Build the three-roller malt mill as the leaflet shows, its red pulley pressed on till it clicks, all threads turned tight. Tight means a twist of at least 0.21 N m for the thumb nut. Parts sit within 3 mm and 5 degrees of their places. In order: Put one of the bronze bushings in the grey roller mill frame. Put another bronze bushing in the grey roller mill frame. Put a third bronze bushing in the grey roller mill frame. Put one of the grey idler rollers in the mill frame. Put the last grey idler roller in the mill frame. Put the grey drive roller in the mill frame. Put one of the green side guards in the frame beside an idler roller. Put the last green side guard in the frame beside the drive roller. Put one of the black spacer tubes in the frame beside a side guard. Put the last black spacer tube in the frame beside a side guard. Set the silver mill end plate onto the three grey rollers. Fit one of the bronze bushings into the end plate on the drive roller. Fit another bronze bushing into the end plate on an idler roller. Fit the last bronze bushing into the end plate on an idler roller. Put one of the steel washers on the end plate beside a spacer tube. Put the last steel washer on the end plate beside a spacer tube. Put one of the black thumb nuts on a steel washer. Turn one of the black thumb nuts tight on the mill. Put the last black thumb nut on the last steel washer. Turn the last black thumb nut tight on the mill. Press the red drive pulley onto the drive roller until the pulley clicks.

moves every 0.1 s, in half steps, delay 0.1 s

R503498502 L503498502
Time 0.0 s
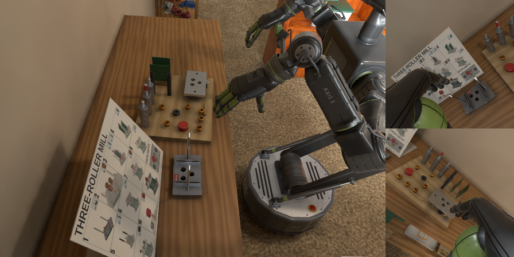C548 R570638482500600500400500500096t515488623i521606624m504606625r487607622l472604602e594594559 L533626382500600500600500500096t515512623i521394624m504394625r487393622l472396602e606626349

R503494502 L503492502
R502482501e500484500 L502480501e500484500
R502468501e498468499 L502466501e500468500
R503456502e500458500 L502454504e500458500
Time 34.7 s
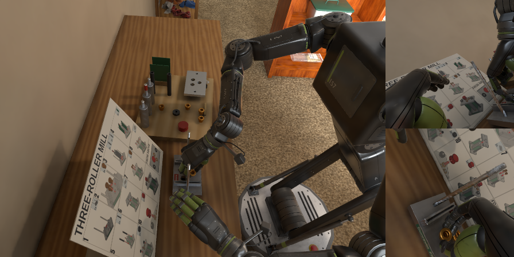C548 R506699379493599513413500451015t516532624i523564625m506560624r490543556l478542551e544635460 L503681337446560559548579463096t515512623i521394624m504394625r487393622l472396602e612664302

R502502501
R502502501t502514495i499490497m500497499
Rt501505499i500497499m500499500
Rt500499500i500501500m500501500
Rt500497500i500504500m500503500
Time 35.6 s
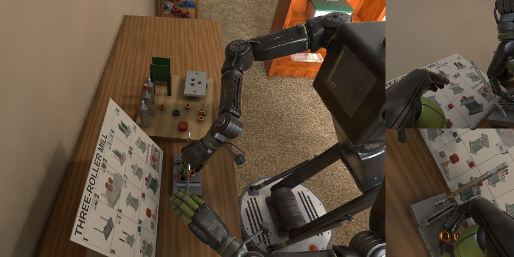C548 R506699379493599513413500451022t515528624i523565624m506564624r490543556l478542551e544636459 L503681337446560559548579463096t515512623i521394624m504394625r487393622l472396602e612664302

Ri500505501
hold
Ri500505501
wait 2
R500480503t500494500i501511501m500507501r500499502l500500502
R502454504i501512501m500508501r500498506l501498505
R504426505i501504500r500498504l501497506e488460509
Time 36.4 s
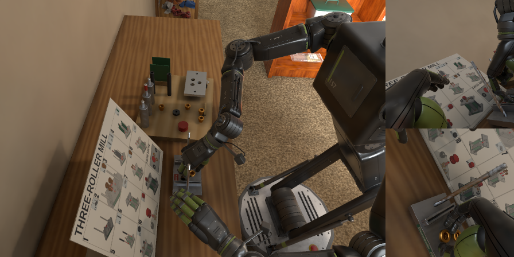C548 R506698379493599513413500451027t515526624i523571625m506566624r490543556l478542551e544635460 L503681337446560559548579463096t515512623i521394624m504394625r487393622l472396602e612664302

R507408511500502500500i500497500r500498506l500499503e487452513
R512400520498506499500t500499500r500499505l500500502e488448521
R521406532498508499500m500501500l500500502
R535426550498514499500
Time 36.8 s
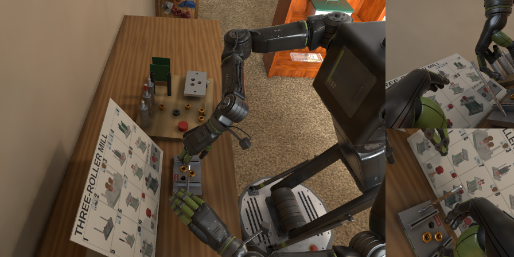C548 R507680381493599513412500453036t515521624i524574626m506572625r490540563l478540556e541625463 L503681337446560559548579463096t515512623i521394624m504394625r487393622l472396602e612665302

R549450568496518499500r500500501
R554482580494522498500r500500501l501500501
R552506586495524496500
R544518593495524496500e519514573
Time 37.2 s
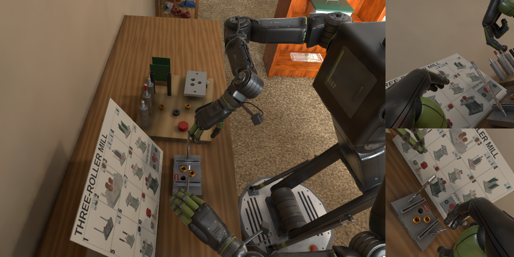C548 R516669394495599510406499465037t515521624i524573626m506573625r490540566l478540558e541621476 L503681337446560559548579463096t515512623i521394624m504394625r487393622l472396602e612665302

R532522596494526498500l500499501e524512580
R514524599494528498500e530510582
R497524602495528496500
R481524599494528498500
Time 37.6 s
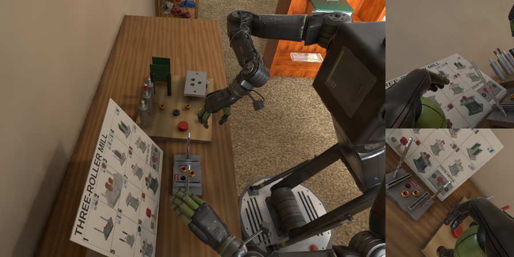C548 R523673414498600506401499484037t515521624i524573626m506573625r490540566l479539559e547624493 L503681337446560559548579463096t515512623i521394624m504394625r487393622l472396602e612665302

R471526596494526498500
R468534587494524498500
R472544575496520499500
R483546548497512500500e523510526
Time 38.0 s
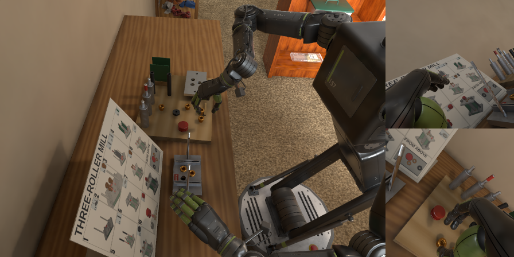C548 R517680435501600501400501503037t515521624i524573626m506573625r490540566l478539559e556627509 L503681338446560559548579463096t515512623i521394624m504394625r487393622l472396602e612665302

R494540518
R498522503
R503506500
hold
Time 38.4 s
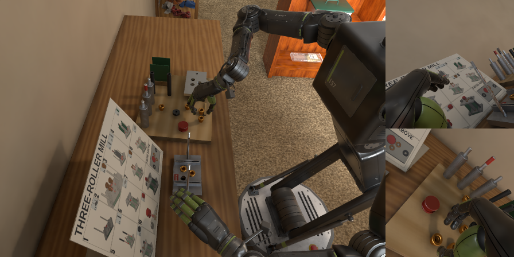C548 R514688441501600500400501509037t515521624i524573626m506573625r490540566l478539559e559629513 L503681338446560559548579463096t515512623i521394624m504394625r487393622l472396602e612665302

hold
R504518501
R506538499500502500500
R504538501
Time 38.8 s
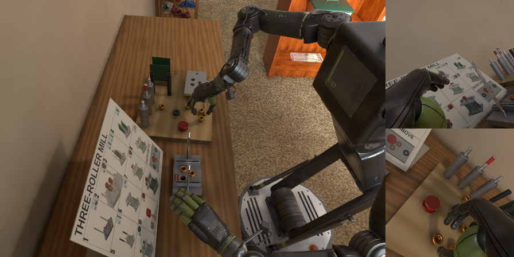C548 R515690441501600500400501509037t515521624i524573626m506573625r490540566l478539559e560630513 L503681338446560559548579463096t515512623i521394624m504394625r487393622l472396602e612665302

R502528501
R502514501
hold
R502498501
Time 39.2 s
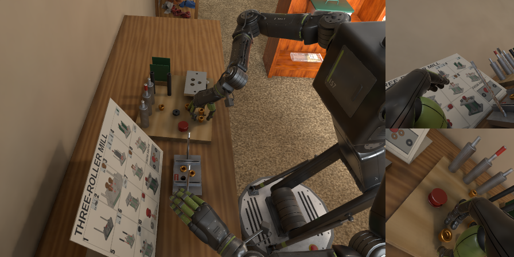C548 R515697441501600500400501510037t515521624i524573626m506573625r490540566l478539559e560633512 L503681338446560559549579463096t515512623i521394624m504394625r487393622l472396602e612665302

Rt500505500i500493499m500495500
Rt500511500i500487499m500489500
Rt500511500i500489500m500489500
Rt500508498i499497499m500497499r500500499l500500499
Rt502518494i498492497m500493497r500500497l501501498
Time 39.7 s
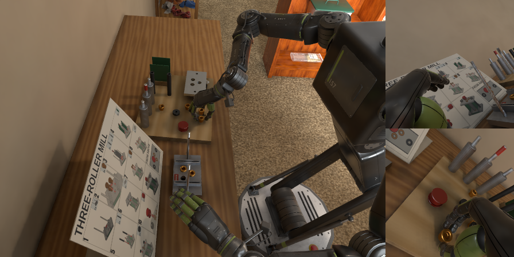C548 R515697441501600500400501510019t515529624i524563625m506564625r490540566l478539559e560633512 L503681338446560559548579463096t515512623i521394624m504394625r487393622l472396602e612665302

Rt503529488i498486495m499489494l501500497
Rt503528488i498484494m499486494r500500497l501501497
Rt503528488i498482494m499485494r500500497
Rt504528488r500500497l500500498
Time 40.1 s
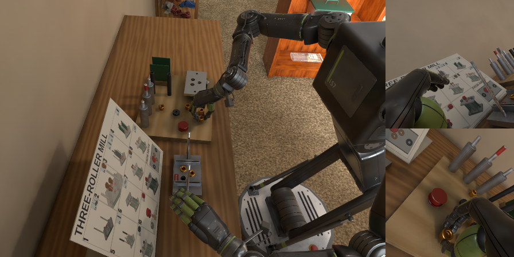C548 R515697441501600500400501510014t515534623i524563625m505563624r490540563l479539557e560633512 L503681338446560559548579463096t515512623i521394624m504394625r487393622l472396602e612665302

Rr500500497l500500498
Rt504528488m501487494r500500497l500500498
Rt504526490i497485495m501489495l500501498
Rt503524490i497487495m501490495r500501497l500501498
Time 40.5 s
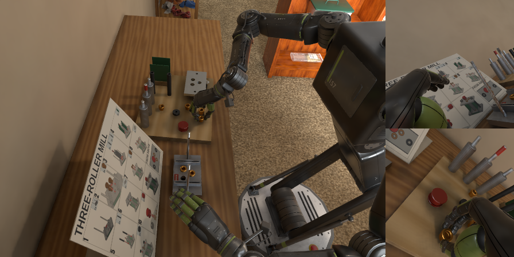C548 R515697441501600500400501510014t515533623i525562625m505562624r490540560l479540554e560633512 L503681338446560559548579463096t515512623i521394624m504394625r487393622l472396602e612665302

Rt503522492m500491496l500501498
Rt503520493i497489496m500492497
Rt503519493r499501499l500501499
hold
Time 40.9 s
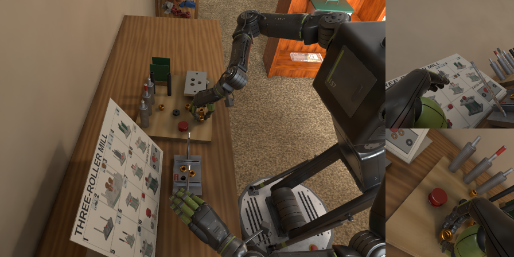C548 R515697441501600500400501510015t515532624i524562625m506562624r490541557l478541552e560633512 L503681338446560559548579463096t515512623i521394624m504394625r487393622l472396602e612665302

R502494501t503518494i498490497m499492497r500502499
R503474500t503519493i498489496
R505452494
R510438467503500500500e473476476
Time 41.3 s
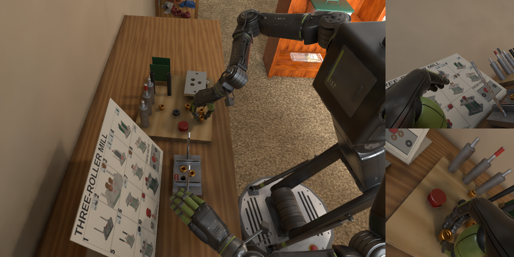C548 R515694441501600500400501510015t515532623i524563625m506562625r490543556l478542551e560632512 L503681338446560559548579463096t515512623i521394624m504394625r487393622l472396602e612665302

R518432438t503521493i497487496m500491496e455478447
R525438416504500498500t503525491i497485495m500489495e448488427
R524446407506500499500t503525490i497485494e447492411
R516452404t503524490e450488401
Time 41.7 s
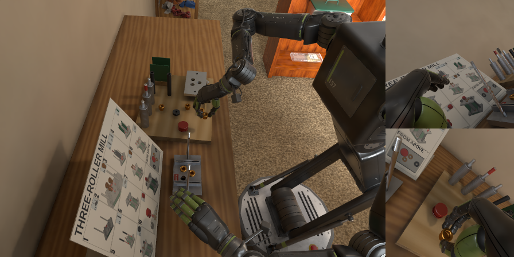C548 R518681429501600502400501510015t515533624i524563625m506562624r490543556l478542551e552629502 L503681338446560559549579463096t515512623i521394624m504394625r487393622l472396602e612665302

R506454404503500500500t503523491i497485495
R492456405504502498500
R478456407506502499500
R465458412t503522492i498486495m500491496
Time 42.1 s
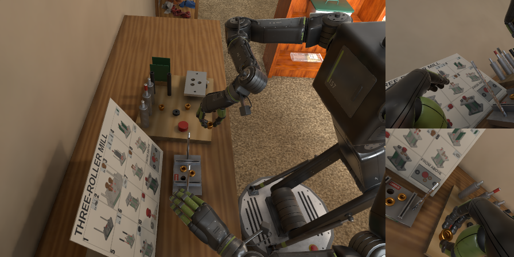C548 R519671408501600505401501511015t515533624i524562625m506562624r490543556l478542551e543626480 L503681337446560559548579463096t515512623i521394624m504394625r487393622l472396602e612665302

R453460418502500501500
R443472420503500500500t503520492i498487495e497472409
R440488423503500500500t503519493m500492497e503474408
R446522433502500501500
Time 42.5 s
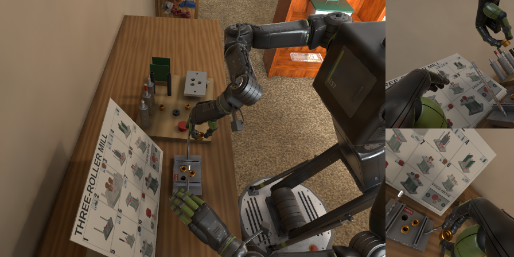C548 R509664388502600509401501511014t515533624i525562625m506562624r490543556l478542551e541620458 L503681337446560559548579463096t515512623i521394624m504394625r487393622l472396602e612664302

R456560446500500503500i497488496
R470584467500500503500
R484596485
R492592497
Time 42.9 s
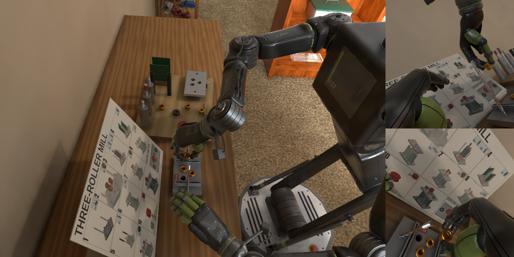C548 R500675375503599511401501511015t515532624i524562625m506562624r490543556l478542551e544623442 L503681337446560559548579463096t515512623i521394624m504394625r487393622l472396602e612665302

R499580502
R501564506e511528493
R502548504
R500524503
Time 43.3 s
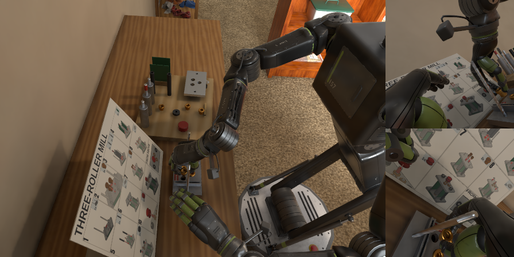C548 R499692374502599511401501511015t515532624i524562625m506562624r490543556l478542551e547632440 L503681337446560559548579463096t515512623i521394624m504394625r487393622l472396602e612665302

Rt503521493i498487495
hold
hold
hold
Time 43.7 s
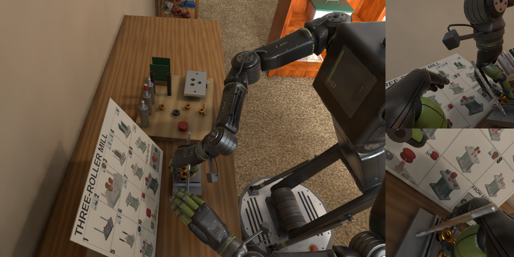C548 R498696374502599510401501511015t515532624i524562625m506562624r490543556l478542551e547634439 L503681337446560559548579463096t515512623i521394624m504394625r487393622l472396602e612665302

hold
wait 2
R502500504
R502504504t503520493
R502506504
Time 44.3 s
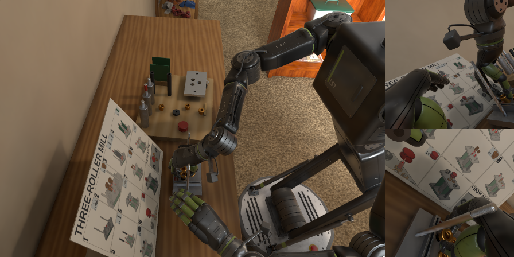C548 R498696375502599510401501511015t515532624i524562625m506562624r490543556l478542551e547634440 L503681337446560559548579463096t515512623i521394624m504394625r487393622l472396602e612665302

R502504504
R502502501
R503502500
R502500497
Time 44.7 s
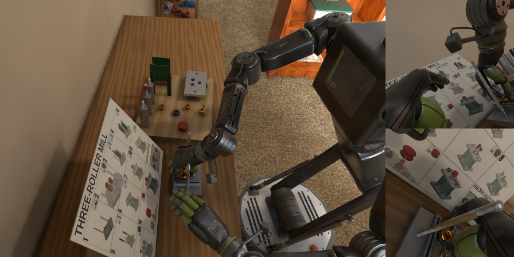C548 R498698375502599510401501511015t515532624i524562625m506562624r490543556l478542551e547635439 L503681337446560559548579463096t515512623i521394624m504394625r487393622l472396602e612665302

R501500498
R502500501
R502502504
hold
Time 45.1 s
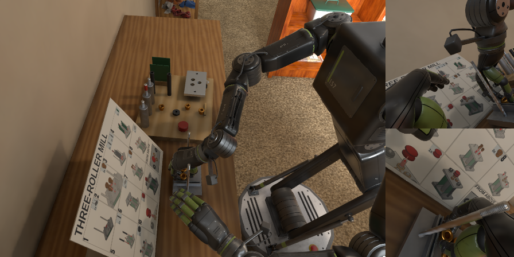C548 R498698374502599510401501511015t515532624i524562625m506562624r490543556l478542551e548635438 L503681337446560559548579463096t515512623i521394624m504394625r487393622l472396602e612665302

R502500504
hold
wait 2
R503498502
R502500504
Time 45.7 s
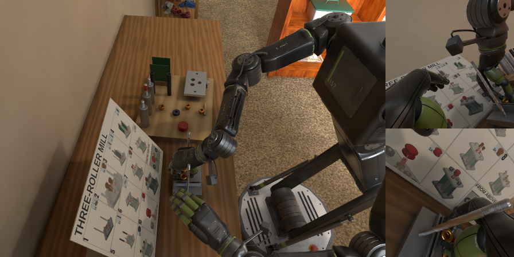C548 R498699374502599510401501511015t515532624i524562625m506562624r490543556l478542551e548635439 L503681337446560559548579463096t515512623i521394624m504394625r487393622l472396602e612665302

R500502503
R502502501t502515495i498490497m500494498
Rt501505498i499497499m500498499
Rt500499500i500501500m500501500
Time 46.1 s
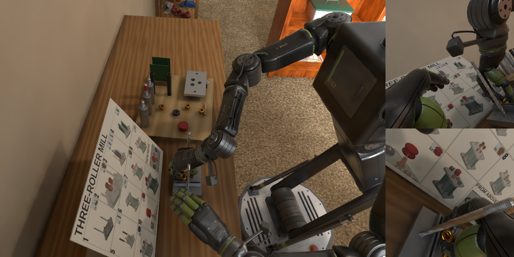C548 R498699374502599510401500511015t515532624i524562625m506562625r490543556l478542551e548636439 L503681337446560559548579463096t515512623i521394624m504394625r487393622l472396602e612665302

Rt500497500i500503500m500503500
Rt500497500i500505500m500505500
hold
Rm500501500
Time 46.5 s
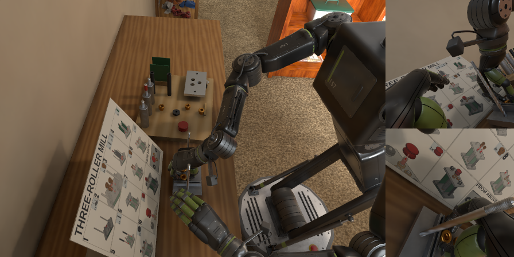C548 R498699374502599510401501511022t515528624i524564624m506566625r490543556l478542551e548636438 L503681337446560559548579463096t515512623i521394624m504394625r487393622l472396602e612665302

Ri501504501
hold
Ri501504501
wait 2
R500478503i500504501
R502452504t500493500i500511501m500506500r500499502l500499501
R502424504t500489500i500510500m500511500r500497503l500500503
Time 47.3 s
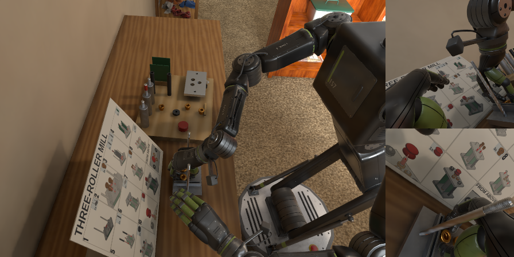C548 R498698374502599510401501511025t515527624i524568625m506566625r490543556l478542551e548635439 L503681337446560559548579463096t515512623i521394624m504394625r487393622l472396602e612665302

R502404504i500506500m500510501r500498506l500499504e484450508
R495398514500498500500r500499504l501497504
R485402529498494499500l501498505
R472420549498490499500r500500502
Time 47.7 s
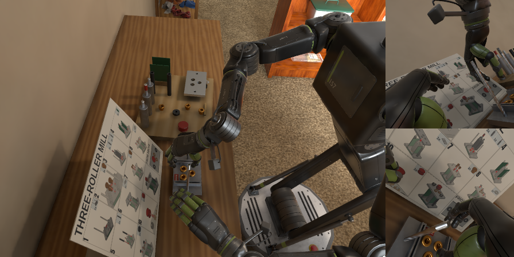C548 R497679375501599510401500511045t515517624i524577625m506577625r490540561l478540555e544625442 L503681337446560559548579463096t515512623i521394624m504394625r487393622l472396602e612665302

R460436568497488500500
R453454580496484499500r500500502l500500502e487476579
R449470585496482499500r500500502e493486581
R448482586496482499500e498492577
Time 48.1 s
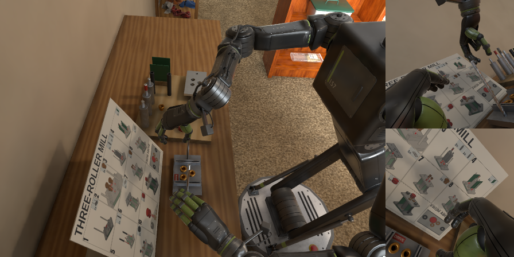C548 R489665389501600508400501501045t515516624i524577626m506577626r490540563l479539559e540619457 L503681337446560559548579463096t515512623i521394624m504394625r487393622l472396602e612665302

R450488588496482499500r500500502
R449490589494484501500
R446492590494484501500
R446496590496482499500
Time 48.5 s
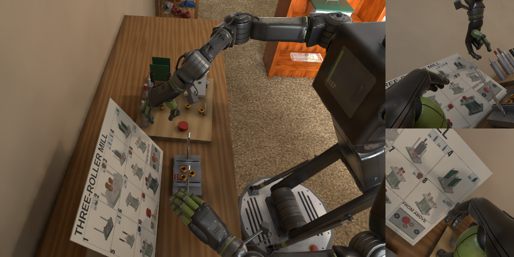C548 R477662407501600505401501488045t515516624i524577626m506577626r490540566l478539560e541618475 L503681337446560559548579463096t515512623i521394624m504394625r487393622l472396602e612665302

R447500588496482499500
R450508588496484502500
R454518578496484502500e509506527
R471530551497490500500
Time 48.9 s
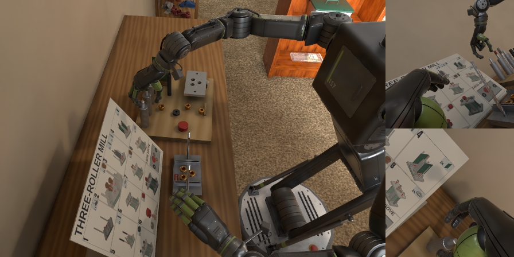C548 R464663426501600502403501475045t515516624i524577626m506577626r490540566l478539560e543620485 L503681337446560559548579463096t515512623i521394624m504394625r487393622l472396602e612665302

R487532523
R501522506
hold
hold
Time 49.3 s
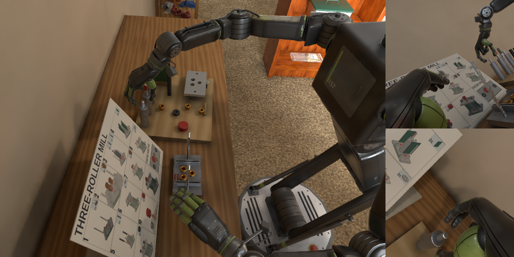C548 R460669433501600500405501470045t515516624i524577626m506577626r490540566l478539560e544622487 L503681338446560559549579463096t515512623i521394624m504394625r487393622l472396602e612665302

hold
hold
R502518501500498500500
R502536501t500506501i499494500m500494500
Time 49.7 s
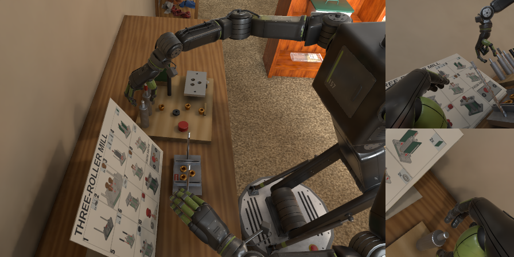C548 R460669433500600501405501470045t515516624i524577626m506577626r490540566l478539560e544622487 L503681337446560559548579463096t515512623i521394624m504394625r487393622l472396602e612665302

R502538501t500512501i499488500m500488500
R502530501i500487500m500487500
R503516500499500502500t500502500i500498500m500498500
Rt501510497i499495498m500497498r500500499l500500499
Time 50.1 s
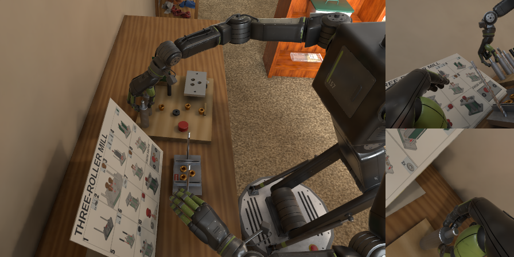C548 R460677433501600501405501469026t514525625i524567626m506566626r490540566l478539560e544625486 L503681337446560559548579463096t515512623i521394624m504394625r487393622l472396602e612665302

Rt503525491i498489496m500491495r500500497l501500497
Rt504535485i498481494m500483492
R502496501i498481494r500500497
Rt504534486i497479493m499482493r500500497l501500497
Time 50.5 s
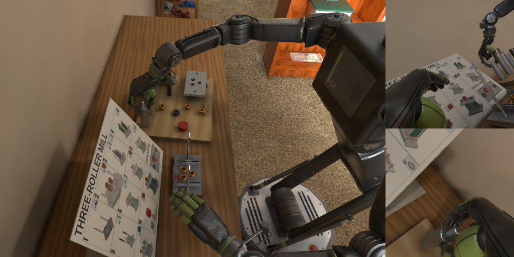C548 R460678433500600500405500469023t515529624i524568625m506566624r491540563l479539557e544626486 L503681338446560559548579463096t515512623i521394624m504394625r487393622l472396602e612665302

hold
Rr499500497
Rt505534485m500484493r499500497l500500498
Rt505533486i497481494l500500498
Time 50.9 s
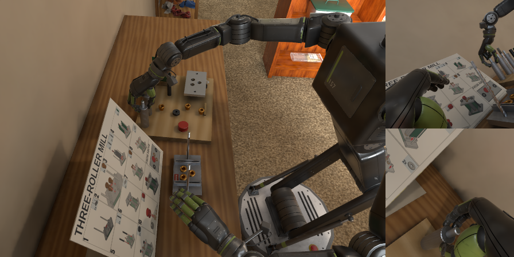C548 R460678433500600500405500469022t514528624i524567625m505565625r490540560l479539554e544626486 L503681337446560559548579463096t515512623i521394624m504394625r487393622l472396602e612665302

Rt505532487i497482494m500485494r500501498
Rt505531487r500501498l500501498
R503496500i498482494m500486494
Rt504530488r500501499
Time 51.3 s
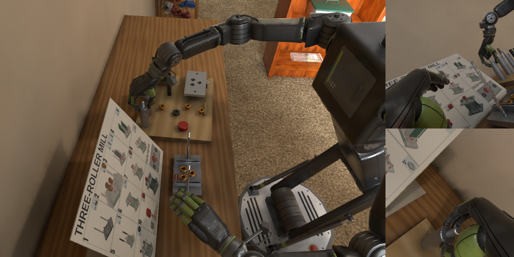C548 R460678433500600500405500469023t514528624i523567625m505565625r490541557l479540552e544626486 L503681337446560559548579463096t515512623i521394624m504394625r487393622l472396602e612665302

Rr500502499l500501499
Ri497483494
hold
Rt504529489i497483495m500487495l500501500
R503488500
R503474500
R504450498
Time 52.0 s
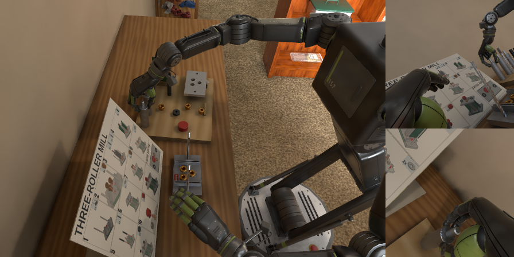C548 R460678433500600500405501469023t515528624i524567626m505565625r490543556l478542551e544626486 L503681338446560559548579463096t515512623i521394624m504394625r487393622l472396602e612665302

R508428496t503527489
R523418480t503527490i498483494m500487494
R543426455t503526491i498484495m500488495e495470496
R557448433e493476487
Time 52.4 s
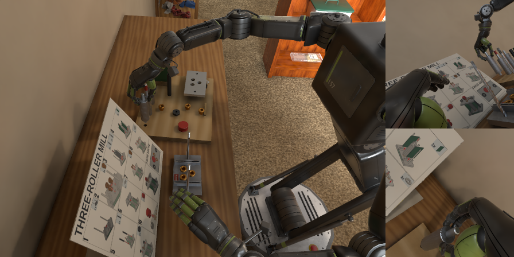C548 R462665431500600500405500469023t515528624i524567626m505565625r490543556l478542551e544621487 L502681338446560559549579463096t515512623i521394624m504394625r487393622l472396602e612665302

R566470422e493486482
R568486419e493494477
R570494420e490502467
R570498420e491504463
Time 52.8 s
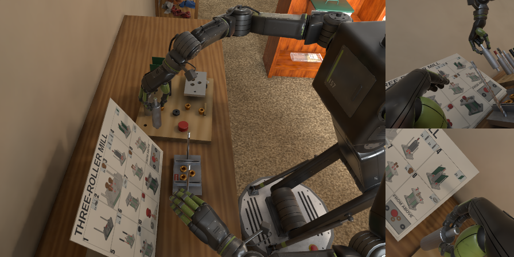C548 R475659414500600500405500470023t515528624i524567626m505565625r490543556l478542551e543618485 L503681337446560559548579463096t515512623i521394624m504394625r487393622l472396602e612665302

R570498420e490502457
R570500420e491504453
R570504420500500497500e492504445
R568510422e494508442
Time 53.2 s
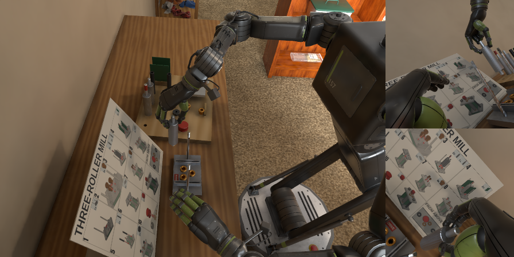C548 R490660397500600500405500470023t515528624i524567626m505565625r490543556l478542551e541619476 L503681337446560559549579463096t515512623i521394624m504394625r487393622l472396602e612665302

R565518426e497514442
R551528444e500518452
R529534472e501516473
R511528493e502512491
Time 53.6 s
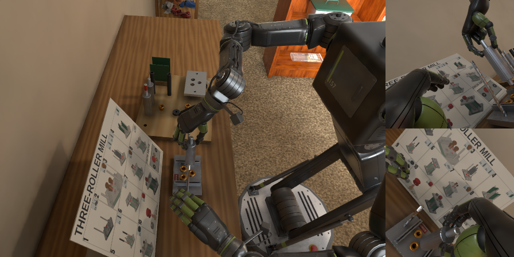C548 R504665380501600500405501470023t515528624i524567626m505565625r490543556l478542551e540622464 L503681337446560559548579464096t515512623i521394624m504394625r487393622l472396602e612665302

R503510502
R503496502
hold
hold
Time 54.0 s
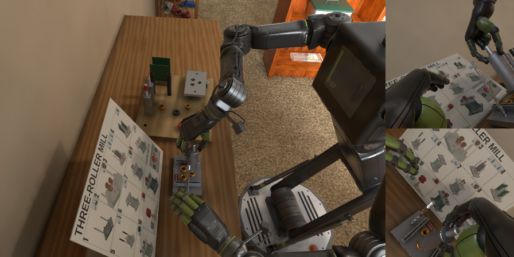C548 R505670379501600500405501470023t515528624i524567626m505565625r490543556l478542551e541623464 L502681338446560559548579463096t515512623i521394624m504394625r487393622l472396602e612665302

R503496502499500502500
R503500502498500503500
R502504504
R502504504
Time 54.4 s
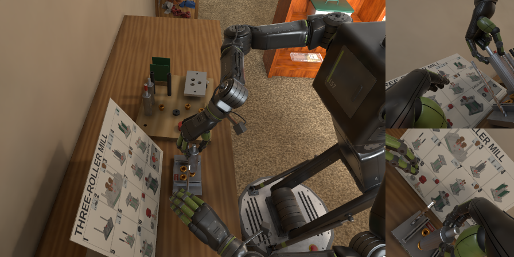C548 R505670379500600499405500469023t515528624i524567626m505565625r490543556l478542551e541624464 L503681337446560559548579463096t515512623i521394624m504394625r487393622l472396602e612665302

R502504504t502526490
R503506502
hold
hold
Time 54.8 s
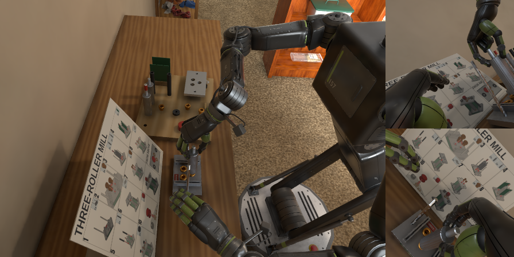C548 R505673379500600499405500470023t514528624i524567626m505565625r490543556l478542551e541625464 L503681337446560559548579463096t515512623i521394624m504394625r487393622l472396602e612665302

hold
R500500503
R500508503
R503510502
